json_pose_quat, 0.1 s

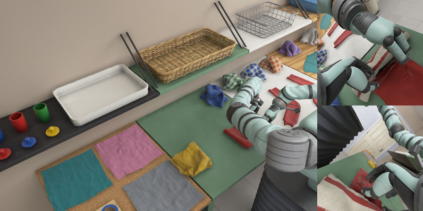R 362 -151 56, 2 39 -92, 2 92 39, 22, tips 12 22 104, 18 57 105, 4 57 106. L 450 -146 57, 0 43 -90, -1 90 43, 22, tips 13 -22 104, 18 -57 105, 3 -56 105. Base. Camera -146 796 1028, 64 -42 -65, -58 -81 -4
{"right": {"position": [0.362, -0.151, 0.056], "rotation": [0.007, 0.011, 0.980, 0.198], "gripper": 0.022, "thumb": [0.012, 0.022, 0.104], "index": [0.018, 0.057, 0.105], "middle": [0.004, 0.057, 0.106]}, "left": {"position": [0.450, -0.146, 0.057], "rotation": [0.001, 0.005, -0.976, -0.218], "gripper": 0.022, "thumb": [0.013, -0.022, 0.104], "index": [0.018, -0.057, 0.105], "middle": [0.003, -0.056, 0.105]}, "base": [0.000, 0.000, 0.000]}

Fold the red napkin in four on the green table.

{"right": {"position": [0.363, -0.166, 0.074], "rotation": [0.006, 0.034, 0.982, 0.187], "thumb": [0.013, 0.021, 0.104], "middle": [0.004, 0.058, 0.105]}, "left": {"position": [0.449, -0.148, 0.072], "rotation": [0.005, 0.034, -0.982, -0.185], "thumb": [0.013, -0.021, 0.104]}}
